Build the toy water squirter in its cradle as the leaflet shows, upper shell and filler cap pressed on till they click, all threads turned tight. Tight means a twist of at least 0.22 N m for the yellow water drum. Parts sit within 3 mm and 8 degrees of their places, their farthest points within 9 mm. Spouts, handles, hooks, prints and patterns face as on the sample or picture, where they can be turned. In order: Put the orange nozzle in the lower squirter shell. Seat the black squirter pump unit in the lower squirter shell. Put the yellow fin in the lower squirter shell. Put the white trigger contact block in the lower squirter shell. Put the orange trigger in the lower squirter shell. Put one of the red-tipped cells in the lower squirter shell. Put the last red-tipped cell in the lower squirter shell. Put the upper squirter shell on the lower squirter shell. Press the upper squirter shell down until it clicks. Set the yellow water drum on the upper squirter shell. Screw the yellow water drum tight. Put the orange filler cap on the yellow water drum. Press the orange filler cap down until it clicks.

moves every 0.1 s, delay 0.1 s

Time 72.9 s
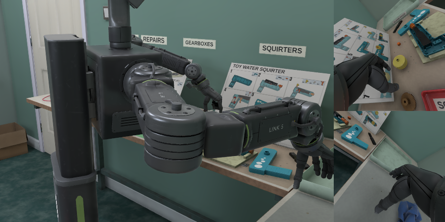C517 R577598433500600500580500561081t513490603i518589604m503590605r489590602l476588586e497551378 L543611605500600500406500533026t513487605i513434605m505464562r492466555l482467550e454543628

L491500531500467500500
L492500531500466500500
L492499530501466500500
L492499530501467500500
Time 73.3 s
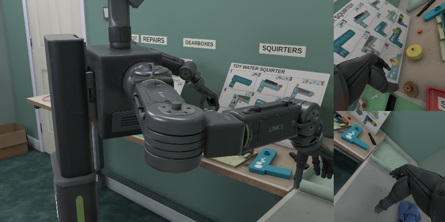C517 R577598433500600500580500561081t513490603i518589604m503590605r489590602l476588586e497550378 L540611616500600499400500493026t513487605i513434605m505464562r492466555l482467550e447545628

L492499530501467500500
L492499530500467500500
L492500531500467500500
L492499531501467500500
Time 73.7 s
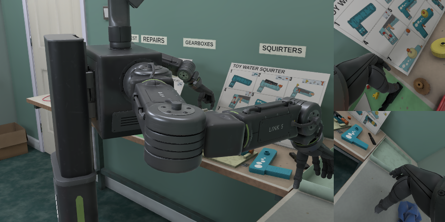C517 R577598433500600500580500561081t513490603i518589604m503590605r489590602l476588586e497550378 L538611628500600499414500450026t513487605i513434605m505464562r492466555l482467550e445546628

L491500531501467500500e507498500
L491500530501467500500e509497500
L492500530500467500500e514495499
L492500530500467500500e516497499
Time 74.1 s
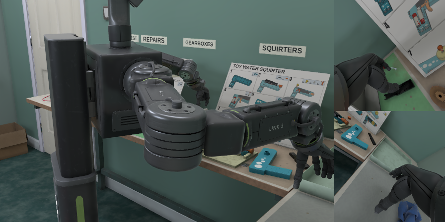C517 R577598433500600500580500561081t513490603i518589604m503590605r489590602l476588586e497550378 L535611639500600500440500420026t513487605i513434605m505464562r492466555l482467550e448545628

L492499530500467500500
L492499529501467501500
L492499529501467501500e520497498
L493500525500467501500e523496497
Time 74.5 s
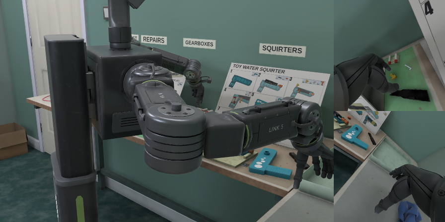C517 R577598433500600500580500561081t513490603i518589604m503590605r489590602l476588586e497551378 L533611648500600500472500404026t513487605i513434605m505464562r492466555l482467550e452545628

L494500520500468500500
L495505517501474500500
L494512518501482500500
L495517516500489500500
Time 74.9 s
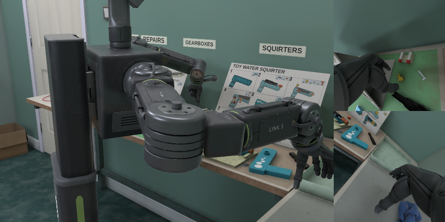C517 R577599433500600500580500561081t513490603i518589604m503590605r489590602l476588586e497550378 L531612656500600500508500400026t513487605i513434605m505464562r492466555l482467550e459544627

L496518511500495500500
L498514505
L499510501
hold
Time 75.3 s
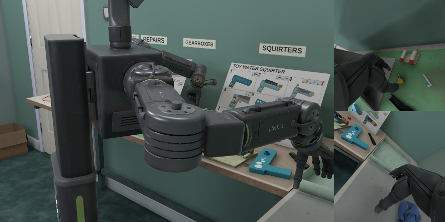C517 R577598433500600500580500561081t513490603i518589604m503590605r489590602l476588586e497550378 L530618660500600500515500401026t513487605i513434605m505464562r492466555l482467550e462547627

hold
L499500500
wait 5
L499505499500497500500
L499512499500494500500
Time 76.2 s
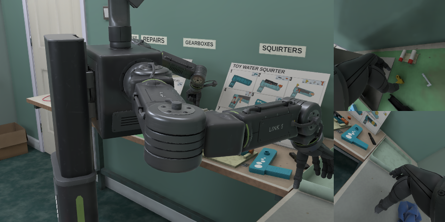C517 R577598433500600500580500561081t513490603i518589604m503590605r489590602l476588586e497550378 L530619660500600500514500401026t513487605i513434605m505464562r492466555l482467550e463548626

L499519499500494500500
L499523500500496500500
L498521500
L499516500e509505498
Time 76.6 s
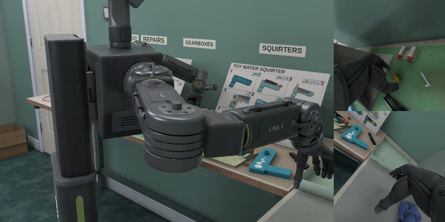C517 R577598433500600500580500561081t513490603i518589604m503590605r489590602l476588586e497550378 L530625659500600500520500402026t513487605i513434605m505464562r492466555l482467550e465550626

L499509500
L499504500
L499501499
hold
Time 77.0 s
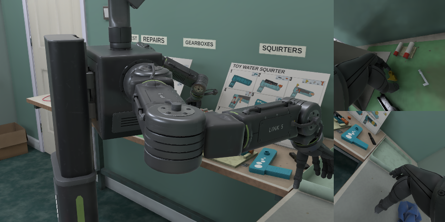C517 R577598433500600500580500561081t513490603i518589604m503590605r489590602l476588586e497551378 L530629659500600500521500402026t513487605i513434605m505464562r492466555l482467550e467552625

hold
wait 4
Lt500493500i500505500
Lt500488500i500511500
Lt500488500i500512500
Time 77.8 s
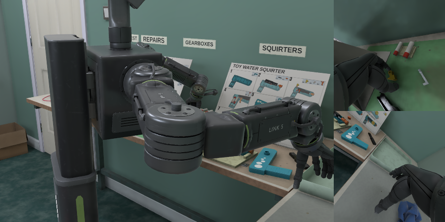C517 R577598433500600500580500561081t513490603i518589604m503590605r489590602l476588586e497551378 L530629659500600500521500402022t513485605i513436605m505464562r492466555l482467550e467552625

Lt500497499i500503499
Lt501494498i501506498m500500499r500500499l501500498
Lt501489497i502510497m500500497r500500497
Lt501488497i501511498
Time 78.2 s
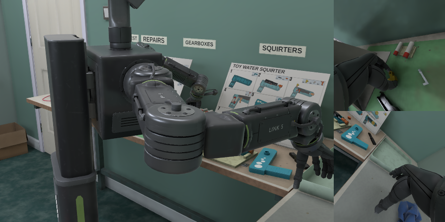C517 R577598433500600500580500561081t513490603i518589604m503590605r489590602l476588586e497551378 L530629659500600500521500402014t513479604i513441605m505464562r492466555l482467550e467552625

Lm500500497l501500498
Lm500500497r500500498l501500498
Li502511497r500500498
Lm500500497r500500498l500500498
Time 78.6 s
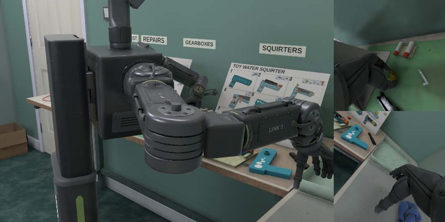C517 R577598433500600500580500561081t513490603i518589604m503590605r489590602l476588586e497551378 L530629659500600500521500402013t513478604i512442605m505464558r492466552l483467547e467552625

hold
L499495500m500500497r500500498l500500498
L499486500
L499477500
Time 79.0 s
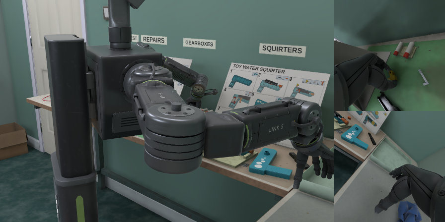C517 R577598433500600500580500561081t513490603i518589604m503590605r489590602l476588586e497551378 L530629659500600500521500402013t513478604i513442605m505464555r492466550l482467545e467551625

L499471500m500499499r500499498l500499499
L500467497
L501464493e496480500
Re501498501 L501469490500504500500e494478500
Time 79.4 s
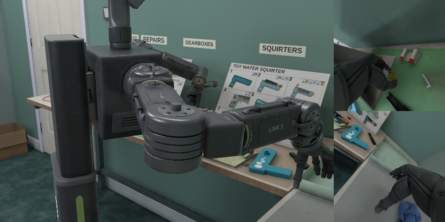C517 R577598433500600500580500561081t513490603i518589604m503590605r489590602l476588586e497551378 L530618659500600500521500402014t513478604i513442605m505463553r492466548l482466544e464548626

L500478489501513500500
L500489487500522500500r500499499l500499499
L501495483500528500500
L502497480500532500500
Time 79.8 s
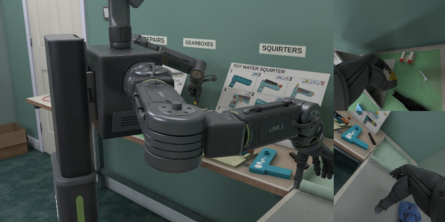C517 R577599433500600500580500561081t513490603i518589604m503590605r489590602l476588586e497550378 L530611655500600500503500400014t513478604i513442605m505463553r492465548l482466543e460542627

L502498477500533500500
L502499476499534500500
L502500475499534500500
L502500475499534499500
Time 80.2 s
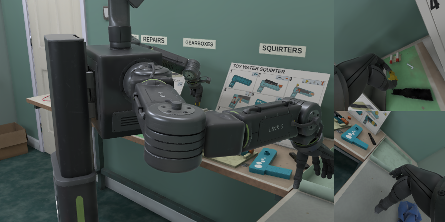C517 R577598433500600500580500561081t513490603i518589604m503590605r489590602l476588586e497550378 L531611647499600500463500407014t513478604i513442605m505463553r492465547l482465543e451543628

L502500475500533499500
L502499475500533499500
L502499475500533500500
L502499474499534500500
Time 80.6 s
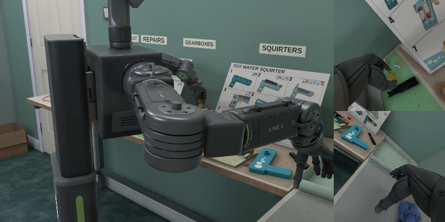C517 R577598433500600500580500561081t513490603i518589604m503590605r489590602l476588586e497550378 L533611638500600501429500429014t513478604i513442605m505463553r492465547l482465543e444545628

L502499474499534500500
L502499475499534500500
L502500475499534500500
L502500475500533500500
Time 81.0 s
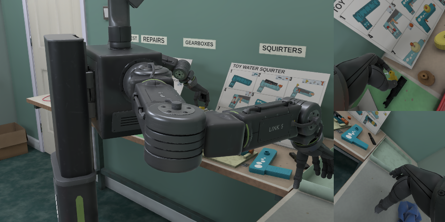C517 R577598433500600500580500561081t513490603i518589604m503590605r489590602l476588586e497550378 L534611629499600500407500464014t513478604i513442605m505463553r492465547l482465543e440546628

L503500475500533499500
L503499475499534499500
L503499475499534500500
L502499475499534500500e512496500
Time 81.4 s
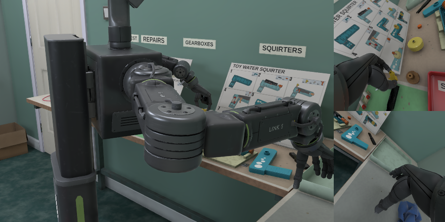C517 R577598433500600500580500561081t513490603i518589604m503590605r489590602l476588586e497550378 L535611619500600500400500510014t513478604i513442605m505463553r492465547l482465543e441546628

L502500474500534500500
L502499475500534500500t502489497r499499500
L502499475500534500500
L502499475499534500500
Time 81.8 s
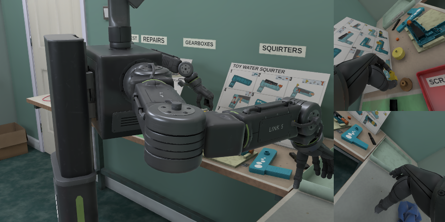C517 R577598433500600500580500561081t513490603i518589604m503590605r489590602l476588586e497551378 L536611611500600501410499545014t513478604i513442605m505463553r492464547l482465543e445545628

L502500474499534500500
L503500474499534500500
L503499475500534499500e528501497
L502499475500534499500e529500496
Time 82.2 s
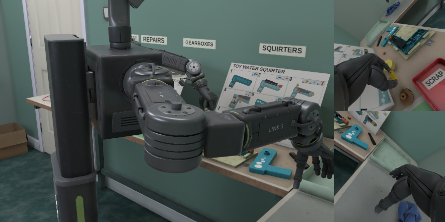C517 R577598433500600500580500561081t513490603i518589604m503590605r489590602l476588586e497551378 L537611602499600500436500577014t514478604i513442605m505463553r491464547l482465543e452546628

L502499475500534500500e530501495
L502500474500534500500e533503493
L502500474500534500500e533503492
L502500475500534500500e533501490
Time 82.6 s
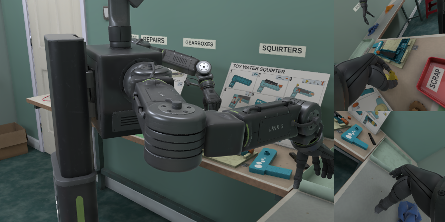C517 R577599433500600500580500561081t513490603i518589604m503590605r489590602l476588586e497550378 L538611593500600500473500596014t514478604i513442605m505463553r491464547l482465543e463547626

L502499475500533500500e536500488
L502499475500533500500
L502499476500533500500
L502500480500533500500e534495483
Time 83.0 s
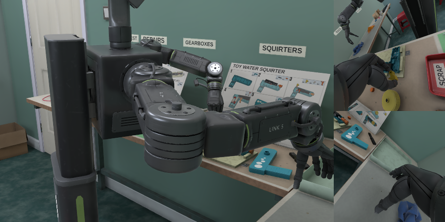C517 R577599433500600500580500561081t513490603i518589604m503590605r489590602l476588586e497551378 L539611584500600500514500599014t514478604i513442605m505463553r491464547l482465543e475547623

L501501484500532500500e535489481
L501505485500528500500e531488481
L501511484500520500500e527496483
L501516485500512500500
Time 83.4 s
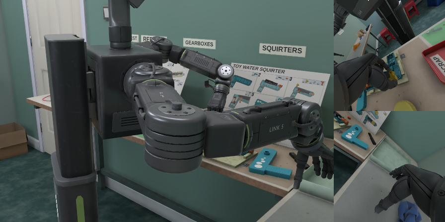C517 R577599433500600500580500561081t513490603i518589604m503590605r489590602l476588586e497550378 L540612578500600500549500587014t514478604i513442605m505463553r491464547l482465543e486545617

L500517490
L499515496500502500500
L498510499
L499505500
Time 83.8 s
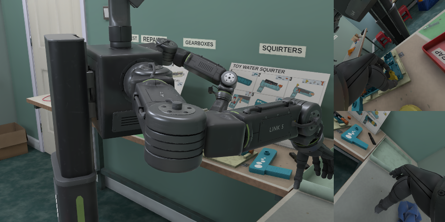C517 R577599433500600500580500561081t513490603i518589604m503590605r489590602l476588586e497550378 L540618574500600500556500583014t514478604i513442605m505463553r491464547l482465543e491546613

L499502500
hold
hold
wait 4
L499503500
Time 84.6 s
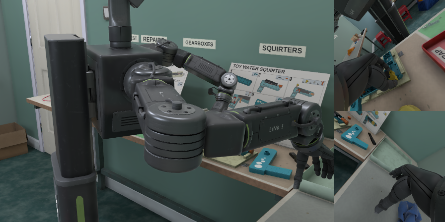C517 R577599433500600500580500561081t513490603i518589604m503590605r489590602l476588586e497550378 L540619574500600500556500583014t514478604i513442605m505463553r491464547l482465543e491547613

L499506501500499500500
L499507501t500489497
L499506501
hold
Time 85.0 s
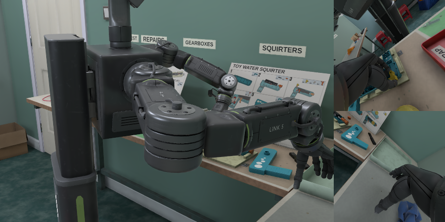C517 R577599433500600500580500561081t513490603i518589604m503590605r489590602l476588586e497550378 L541621574500600500555500583014t513478604i513442605m505463553r491464547l482465543e492548613

hold
L499500500
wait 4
L499502500500501500500
L499505500
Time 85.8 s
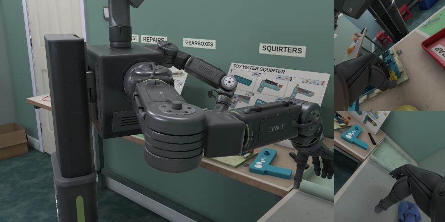C517 R577599433500600500580500561081t513490603i518589604m503590605r489590602l476588586e497550378 L541622574500600500555500583014t513478604i513442605m505463553r491464547l482465543e492549613

L499507500500502500500
L499507501
L499504501500502499500
hold
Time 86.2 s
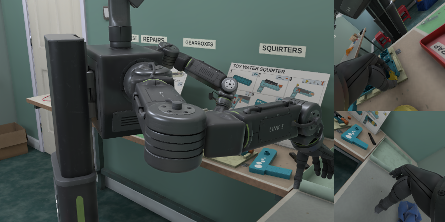C517 R577599433500600500580500561081t513490603i518589604m503590605r489590602l476588586e497550378 L541624574500600500557500582014t513478604i513442605m505463553r491464547l482465543e493550612

hold
hold
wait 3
Lt501495499i500506499
Lt500499500i500501500
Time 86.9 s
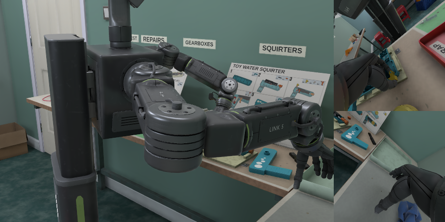C517 R577599433500600500580500561081t513490603i518589604m503590605r489590602l476588586e497550378 L541624574500600500558500582014t513478604i513442605m505463553r491464547l482465543e493550612

Lt500501500i500499500
Lt500501500i501498500
Lt500502500i500498500
hold
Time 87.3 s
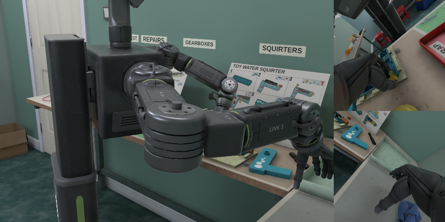C517 R577599433500600500580500561081t513490603i518589604m503590605r489590602l476588586e497550378 L541624574500600500558500582017t513480604i514440605m505463553r491464547l482465543e493550612

hold
Lt500502500m500501504r500500502l500501502
Lm500500505r500500503l500502504
Lt500502500i500499500m500500505r500501503l500501503
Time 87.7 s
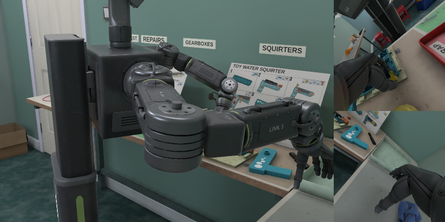C517 R577599433500600500580500561081t513490603i518589604m503590605r489590602l476588586e497550378 L541624574500600500558500582018t513482604i513439605m505463555r491464548l482466544e493550612

Lm500500505r501503504
Lm500500504r500502504l501500501
L499497500m500500503r500501503
L498492500m500500502r500500502l500500501
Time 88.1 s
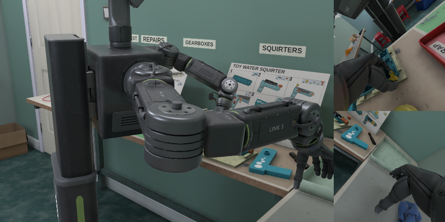C517 R577599433500600500580500561081t513490603i518589604m503590605r489590602l476588586e497550378 L541624574500600500558500582020t513483604i513438605m505463561r492467553l482467547e493550612

Re501501500 L498484500r500500502l500500501e499490501
L499477501l500500501e499486501
L499475501l500500501e498484501
L499478500l500500501e499485500
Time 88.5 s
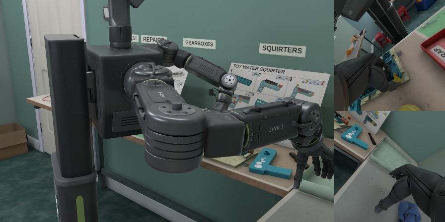C517 R577599433500600500580500561081t513490603i518589604m503590605r489590602l476588586e497550378 L541618574501600500558499582020t513483604i513438605m505463562r492467555l482467548e492547613

L499484500l500500501e500488499
L499491500l500500501e502492498
L499495500e502494498
Ll501500501
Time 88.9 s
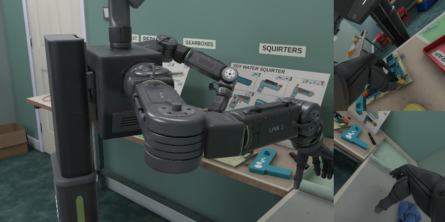C517 R577599433500600500580500561081t513490603i518589604m503590605r489590602l476588586e497551378 L541613574500600500558500582020t513483604i513438605m505463562r492466555l482467549e491543613

hold
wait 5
L499495501
L499492501
L498492501
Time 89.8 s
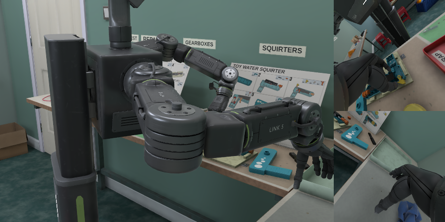C517 R577599433500600500580500561081t513490603i518589604m503590605r489590602l476588586e497550378 L541612574500600500558500582020t513483604i513438605m505463562r492466555l482467550e491541613

L498496500
hold
hold
hold
B499505504
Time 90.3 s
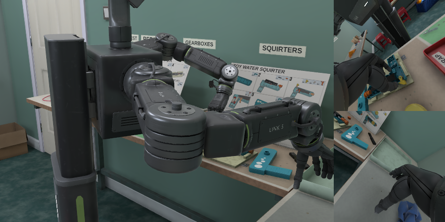C517 R577599433500600500580500561081t513490603i518589604m503590605r489590602l476588586e497550378 L541611574500600500558500582020t513483604i513438605m505463562r492466555l482467550e491541613

B496515511
B493526519
B491536526
B488545532
